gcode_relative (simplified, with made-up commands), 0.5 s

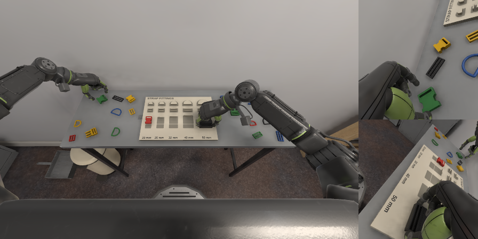R 410 -118 27, 0 0 -100, 0 100 0, 34, tips 15 13 124, 15 80 125, 6 44 71, -10 41 63, -21 39 57. L 576 394 38, 0 -1 -100, -67 74 -1, 35, tips 15 -12 124, 15 -81 125, 6 -44 74, -10 -40 66, -21 -39 59. Base. Head 0 57. Camera 93 1 569, 54 0 -84, 0 -100 0

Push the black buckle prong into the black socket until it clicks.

T1 G91 G1 X-2.8 Y-0.2 Z-0.1 A0.0 B0.0 C0.0 S19.1
T1 M100 (thumb) 0.1 -2.1 0.1
T1 M100 (index) -0.2 1.9 -0.1
T1 M100 (middle) 0.0 0.1 -4.3
T1 M100 (ring) 0.2 -0.2 -4.0
T1 M100 (little) -0.6 0.1 -2.5
T2 G91 G1 X0.3 Y0.1 Z-0.2
